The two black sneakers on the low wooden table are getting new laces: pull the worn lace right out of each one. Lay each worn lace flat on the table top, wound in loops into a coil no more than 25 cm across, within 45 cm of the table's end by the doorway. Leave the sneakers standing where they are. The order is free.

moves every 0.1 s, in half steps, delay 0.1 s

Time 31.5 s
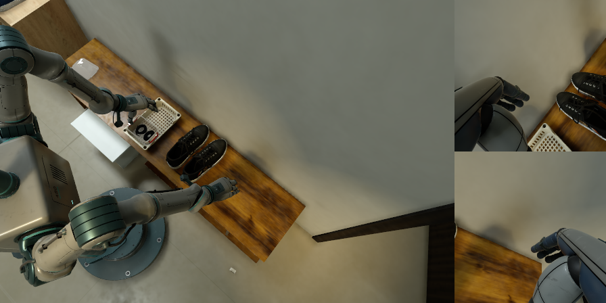C570 R502768309500600500585501553093t515490622i521603619m504605623r487605619l472601598e439651267 L426767389501600501415501447093t515510622i521397619m504395623r487394619l472398598e379639362

hold
Lm500501500
Li498500500m500515501r500508502l500502501
Li496500500m500539494r500536501l501519507
Li495500500m501557477r501558485l504543503
Lm502549466r503559464l508559481
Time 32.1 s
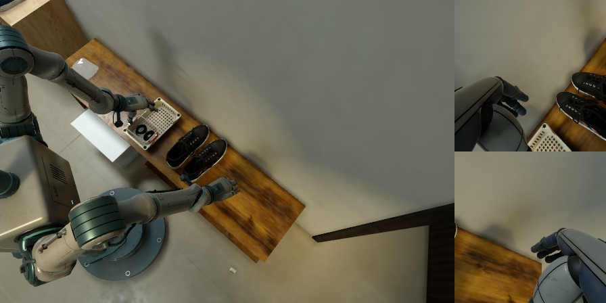C570 R502768309500600500585501553093t515490622i521603619m504605623r487605619l472601598e439651267 L426767389501600501415501447085t515510622i518397619m504424621r487419622l472411604e379639362

Lm502527472r504536463l509546467
Lr502514474l506524471
Lm501503494r501502490l502506489
Lt500499500i500501500r501501495l502502495
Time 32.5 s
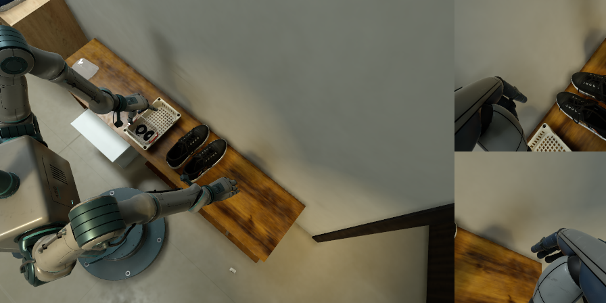C570 R502768309500600500585501553093t515490622i521603619m504605623r487605619l472601598e439651267 L426767389501600501415501447065t515510622i516397619m506462589r491468584l480466576e379639362

R497500503500498498500 L504500501500504500500t500488500i499511503r500501497
R490502509499492496500 L508502500502508500500t500488500
R478504519498484490500 L517504502504516499500t500489500
R467504528499478486500 L527506502506524501500t500488500i500510502r500500499
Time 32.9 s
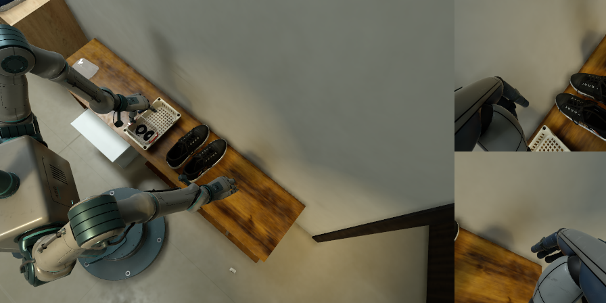C570 R501769310502600499582499557093t515490622i521603619m504605623r487605619l472601598e439651268 L427767389501600502413502451049t515499622i515406621m507464587r491469579l482468571e379639363

R459506536498474482500 L534508505508530500500t500489500i500511502
R455508537498470480500 L538508504508534498500t500491500i500512501
R457508536496470480500 L538508504508534498500t500494500i500513500
R457506538496470482500 L536508504508534498500t500496500i500510500
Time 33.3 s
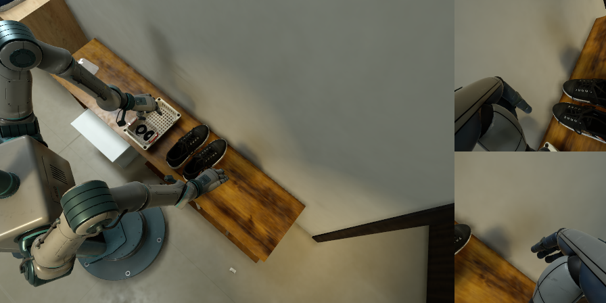C570 R494770317514599499570490570093t515490622i521603619m504605623r487605619l472602598e435651275 L434768390502600507405504470032t515488622i515418623m507464587r491469579l482468571e381642369

R455508537498470482500 L538506504508534498500t500496500i500511500
R455508537498470480500 L538508504508534498500t500494500i501511500
R455508537498470480500e489506523 L538508504508534500500t500492500i500506500
R455508537498468482500e505506503 L538508504508534500500t500492500i500505500
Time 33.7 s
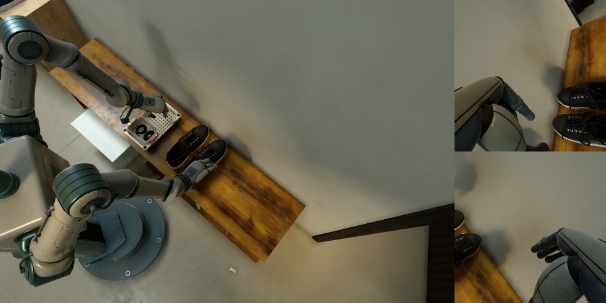C570 R483771327531595502547483586093t515490622i521603619m504605623r487605619l472602598e429652284 L443770391505599513400505499017t515481622i516434623m507464587r491469579l482468571e381646377

R457508534498470482500e512508497 L537506502508534498500t500489500
R457510534498470480500e514510499 L537506502508534498500t500496499i501505499r500500499
R455508537498470480500e513512501 L538508504508534498500t501486495i502516496m500501497r500501496l501500498
R455508537496470482500e510512506 L538508504506536499500t500495498i500504499m499500500r500500499l500499500
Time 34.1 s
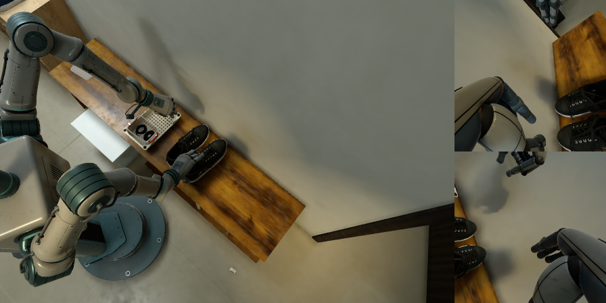C570 R474773335543590509523479595093t515490622i521603619m504605623r487605619l472602598e430653285 L452772392509598518403504525004t515471622i516440622m507464587r491469578l482468571e379652387

R457508536496470482500e508512508 L538508504506534499500t501486496i502511497m500501497r500501497l501500498
R457510536498468480500e510516508 L538508504508534498500t499502502i498491502m500499501r500500501l500500501
R457510534498468480500e510516508 L536508504508534498500t499504503
R459508534498470482500e510516508 L534506507508530498500
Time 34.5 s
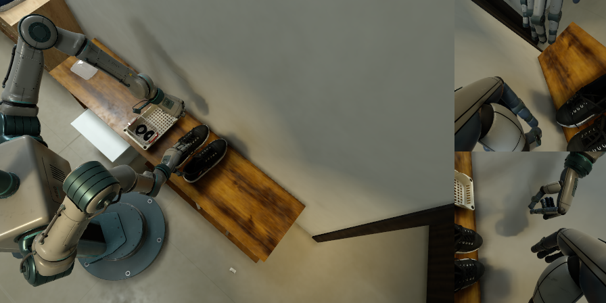C570 R465774343553583518497480598093t515490622i521603619m504605623r487605619l472602598e432656287 L460774392514597520414502550000t515463620i517444621m506464585r491469577l481468569e372667403

R457508536498470482500e513516505 L527504508506524499500m500500501l501499501
R457508536496470480500e520520499 L519502504504518499500i500499500
R459508534498470480500e527522494 L511500502502510500500
R459508534498468482500e529524493 L504500499
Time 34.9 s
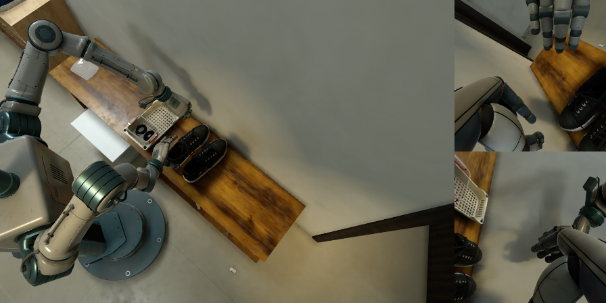C570 R455776352559575529472485595093t515490622i521603619m504605623r487605619l472602598e435660288 L465775394518596522423500564001t515467622i516438622m506464587r491469578l482468570e367683412

R459508536498468482500e526524496
R459508536498470480500e515522505
R460508534498470482500e512522506
R460508532496472482500e511522504
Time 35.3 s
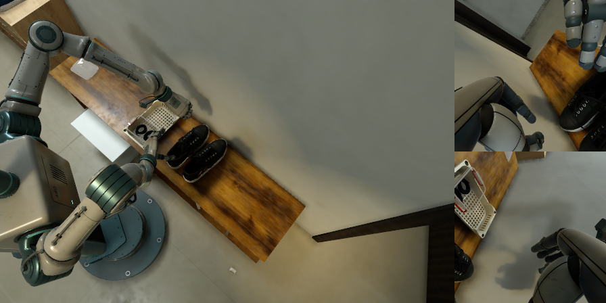C570 R446777360562567542449493586093t515490622i521603619m504605623r487605619l472602598e439665288 L466775394518596522423500564001t515467622i516438622m506464587r491469578l482468570e368684412

R469506526497478486500e511518502
R479504517500484492500e510514500
R488502511501490496500e508510498
R495500505500496498500e504504499
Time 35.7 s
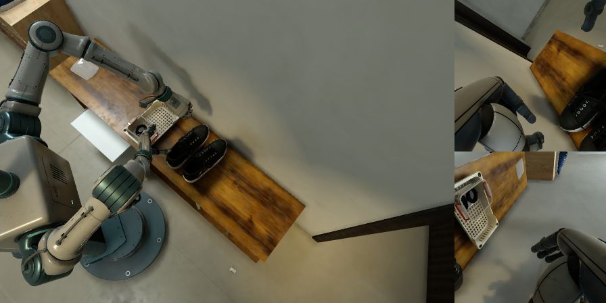C570 R441778365561562550437499578093t515490622i521603619m504605623r487605619l472602598e441669289 L466775394518596522423500564001t515467622i516438622m506464587r491469578l482468570e367684412

hold
hold
hold
R500504500 L500502500
R500512500e500510500 L500510500e498512500
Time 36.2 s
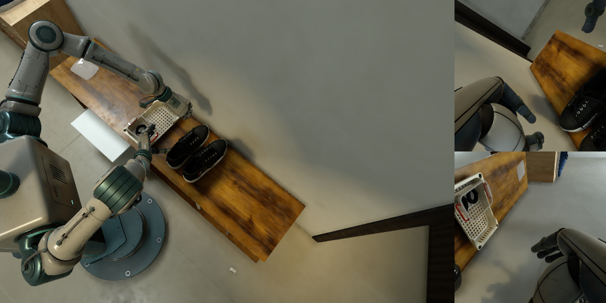C570 R440778366560562551436500577093t515490622i521603619m504605623r487605619l472602598e442669288 L466775393518596522423500564001t515467622i516438622m506464587r491469578l482468570e367684412

R500520500e500522498 L500522500e498524500
R500530500e500530498 L500532500e498532500
R502538500e500538500 L500538500e500538500
R500548500e501546504 L500546500e502542500
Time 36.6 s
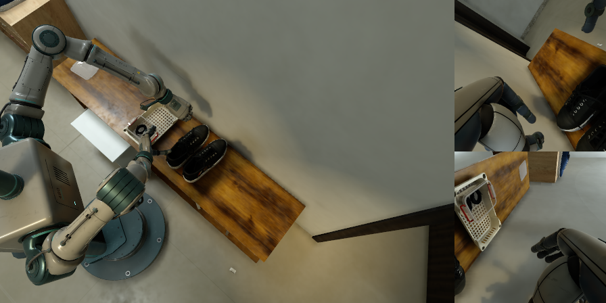C570 R440784366560562551436500577093t515490622i521603619m504605623r487605619l472602598e442673288 L466780393518596522423500564001t515467622i516438622m506464587r491469578l482468570e367688412

R500554500e501552506 L500552502e504546499
R500550500e501548504 L500550502e502546500
R500542500e500542500 L500544500e500544500
R500540498e500540498 L500540498e500542500
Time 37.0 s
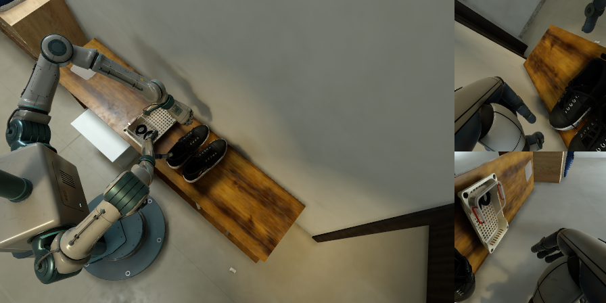C570 R440795366560562551436500577093t515490622i521603619m504605623r487605619l472602598e442684289 L466791394518596522423500564001t515467622i516438622m506464587r491469578l482468570e368698412

R500540498e500542498 L500540500e500542500
R500542500e500542500 L500542500e500544500
R500544502e500542502 L500544500e500542500
R500542500e500542500 L500542500e500540500
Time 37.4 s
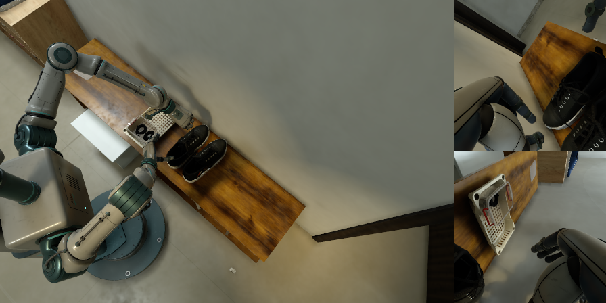C570 R440804365560562551436500577093t515490622i521603619m504605623r487605619l472602598e442693289 L466801393518596522423500564001t515467622i516438622m506464587r491469578l482468570e368707412

R500540500e500540498 L500540500e500540500
R500540500e500542500 L500540500e498542500
R500538500e500538500 L500538500e498540500
R500540500e500538500 L500540500e500538500
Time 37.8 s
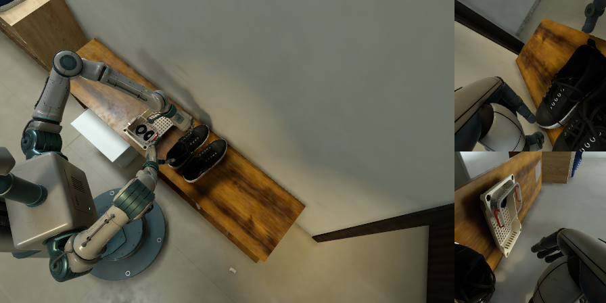C570 R440813365560562551436500577093t515490622i521603619m504605623r487605619l472602598e442703289 L466810393518596522423500564001t515467622i516438622m506464587r491469578l482468570e368716412

R500540500e500540500 L500540500e500540500
R500540500e500540498 L500540500e498540500
R500540500e500540498 L500540500e500542500
R500542500e500542500 L500542500e500542500
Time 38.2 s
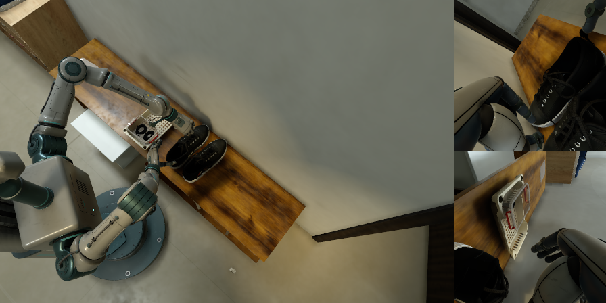C570 R440822366560562551436500577093t515490622i521603619m504605623r487605619l472602598e442711289 L466819394518596522423500564001t515467622i516438622m506464587r491469578l482468570e368725412

R500542500e500542500 L500542500e500542500
R500540500e500540500 L500540500e500542500
R500534500e499536496 L500534500e498538500
R500524500e499526494 L500524500e496532499
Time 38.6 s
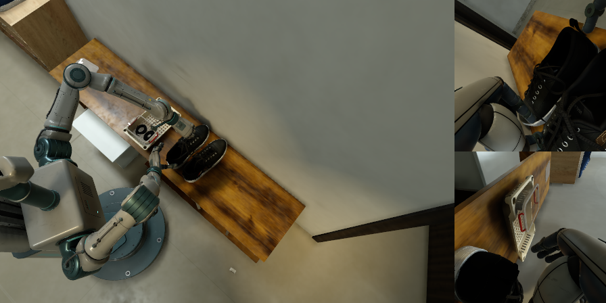C570 R440831366560562551436500577093t515490622i521603619m504605623r487605619l472602598e442720289 L466827393518596522423500564001t515467622i516438622m506464587r491469578l482468570e368734412

R500514500e499516496 L500514500e496520501
hold
hold
hold
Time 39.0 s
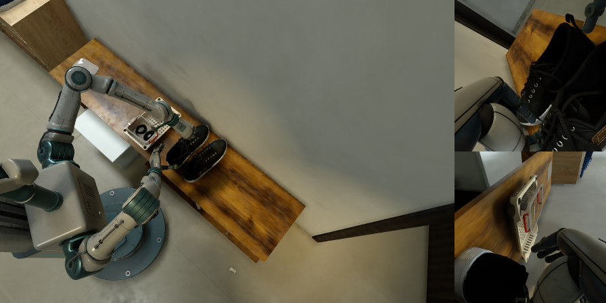C570 R440833365560562551436500577093t515490622i521603619m504605623r487605619l472602598e442724288 L466830394518596522423500564001t515467622i516438622m506464587r491469578l482468570e367739412

hold
hold
R506510501 L498506498t501499500i500498501
R511518504500498500500 L495514495
R518526508 L492522494502498500500t500499500i500499500
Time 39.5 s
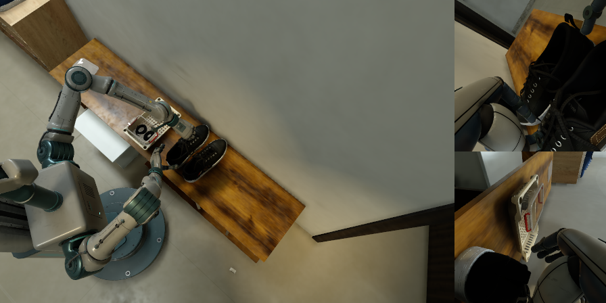C570 R441835366560562551436500576093t515490622i521603619m504605623r487605619l472602598e442725288 L465831393518596522423500564002t515467622i516436622m506464587r491469578l482468570e367739412

R525530511500498500500 L490526494t500499499i500499500
R523530513500498500500 L493526495500498498500t500494498i500505499m500501499r500500498l501500499
R520524516 L495524497t499500500i499500500m499500500r500500499l500500501
R515516513 L500516498t500502500i500499500m500500501l500500501
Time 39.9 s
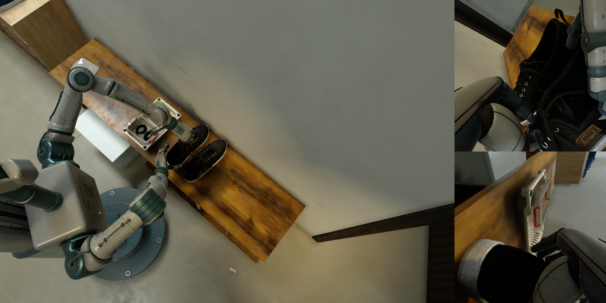C570 R446841368560562552434500575093t515490622i521603619m504605623r487605619l472602598e445731289 L464836392519596522422500563000t515463621i516438622m506464586r491469578l482468570e369738411

R510510508 L500510500t500503501i500499500m500500501
R505506505
Li500498500
hold
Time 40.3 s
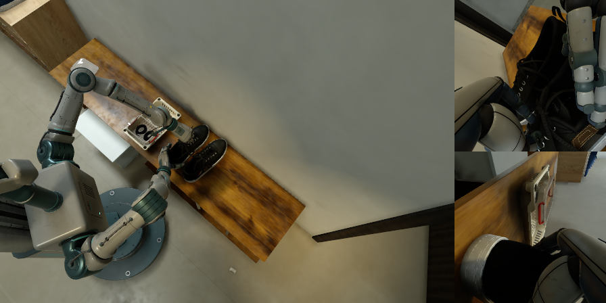C570 R448843370560562552434500576093t515490622i521603619m504605623r487605619l472602598e446734290 L464837392519596522422501563001t515466622i516437622m506464587r491469578l481468571e370739411

Lt501493498i501500500m500500499l501500500
Rt500506500i500495502m500494500r500494500l500496502 Lt502481492i502513497m500501496r500501496l501500497
Rt500512500i500489503m500488500r500488500l500492504 Lt504473487i504523493m500502496l502501496
Rt500511500i500489503m500488500r500489500 L498506498500500502500t504480490i503519494m500502496r500501496
Rt500511500i500501500m500501500r500490500l501495503 Lt502491496i501509497m500502496r500501496l502500496
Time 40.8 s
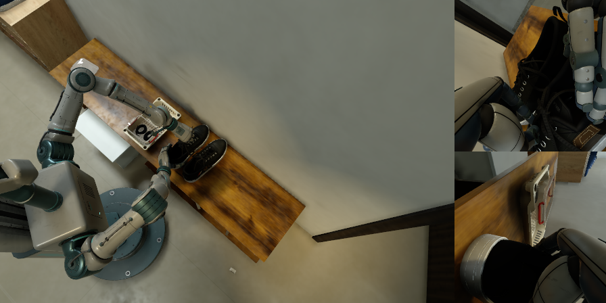C570 R448843370560561552434500575088t515496622i521599620m504599623r488599620l472597601e446734290 L464837392519596522422501563000t515456618i517442621m506464585r492469575l482468568e370739411

Rt500511500m500503500r500489500l501494502 Lt501491497i500508498m500502496r500501496l502500496
Rt500510500r500489500l500493503 L496508501t501495499i500504499m501502496r500501496l501501496
Rt500507500r500490500l500493503 Lt501497500i500502500m501502496r500501496l501501496
Rt500497500i500497501m500498500r500510500l500505498 Lt502492498i501507498r500501496l500500498
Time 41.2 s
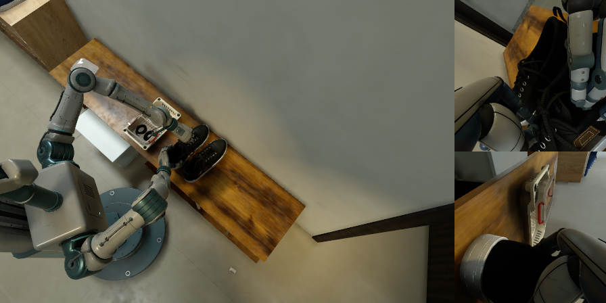C570 R448843370560561552434500576076t515509622i521600620m504600623r488584620l472589604e446734290 L464837392519596522422501563000t515457619i516442622m506464583r492471571l483469563e371739411

Rt501504500i500493502m500495501 Lt501490498i501509498m500502496r500500496l500499499
Rt501512499i499490502m500494500 Lt502489497i502510497
Rt501515499m500495500 Lt502488496i502512497m500501496r500500497l501500499
Rt501516498i500490502m500494500r500499499l500499500 Lt502486495i502515496r500500497
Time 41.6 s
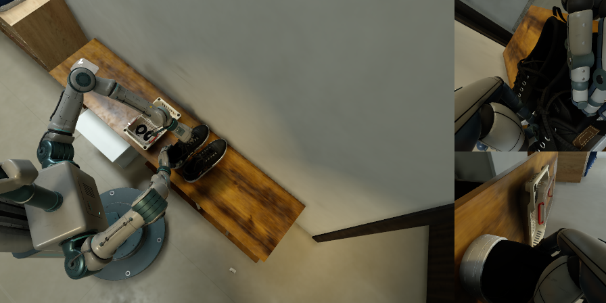C570 R448842370560561552434500575074t515509622i521598621m504598623r488594620l472594603e446734290 L464837392519596522422501563000t515456620i516441622m506464582r492471568l483469560e371739411

Lt502485494i503516495m500501496r500500497l501500499
Rr500499500 Lt502484494i503516495m500501496r500500497
R500502500 Li503516494m500501496r500500497l500500499
Lt501484493i502517494m501501496
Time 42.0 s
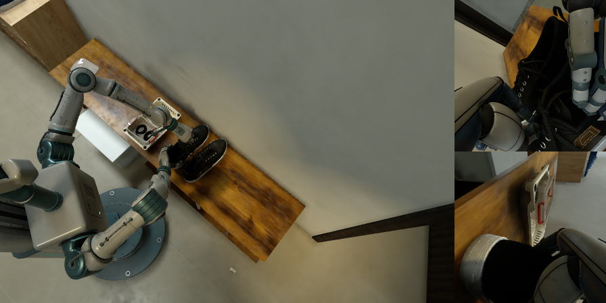C570 R448842370560561552434500575073t515510622i521598621m504598623r488593619l472593603e446734290 L464837392519596522422501563000t516454620i517441622m506464580r492471566l483469558e371739411

Lm501501496
Lm501501496
Lm500501496
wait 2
Lm500501497
hold
Lm501502498
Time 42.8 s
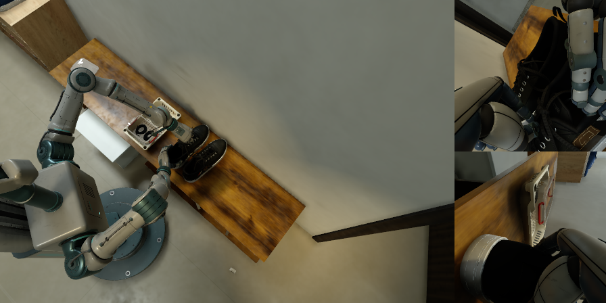C570 R448843370559561552434500575073t515510622i521598621m504598623r488593620l472592603e446734290 L464837392519596522422501563000t516452620i516441622m506464575r492471564l483469557e371739411

Lm501502498
hold
Lm500501497
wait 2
L496498501m500502498
L496490501
L500478500m501501498
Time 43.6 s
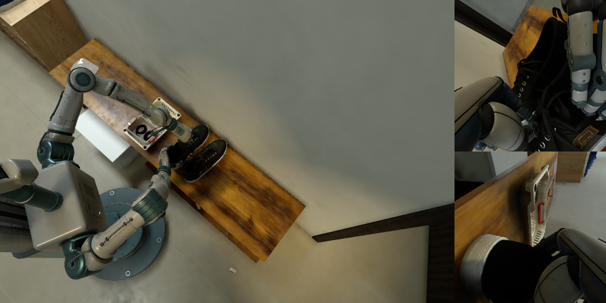C570 R448843370559562552434500575073t514510622i521598621m504598623r488593620l472592603e446734290 L463837392518596523422500563000t516452620i516441622m506466573r492471564l483469557e370738411

L502470500t501491496i502512496m501501497r499500498
L500474500t500496498i501507498
L500482500m500502498
L500490500r500499499l501500501
